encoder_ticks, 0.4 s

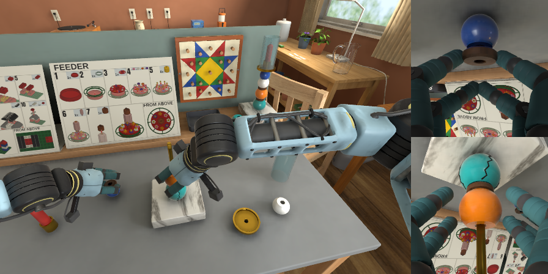R joints 101 37 -96 120 73 -65 -36, 469 -12 122, 44 31 -84, -57 82 1, 52, tips 19 -34 131, 19 35 131, -19 35 131, -19 -34 131. L joints 105 62 -119 117 -125 37 139, 559 183 57, 64 -30 -71, 43 90 0, 29, tips 18 23 131, 19 -22 131, -19 -6 126, -19 5 126. Torso joints 571. Base. Head -11 38. Camera 139 -17 504, 77 -16 -62, -20 -98 0
3202,2470,959,3418,2874,1304,1643,52,19,-34,131,19,35,131,-19,35,131,-19,-34,131,3238,2752,698,3379,623,2464,3634,29,18,23,131,19,-22,131,-19,-6,126,-19,5,126,571,0,0,2048,1917,2478

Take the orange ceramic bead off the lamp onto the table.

3191,2449,954,3385,2864,1318,1622,28,19,-22,132,19,23,132,-19,22,130,-19,-22,132,3217,2744,706,3375,587,2471,3675,16,18,24,131,19,-23,131,-19,-7,126,-19,6,126,571,0,0,2048,1917,2479
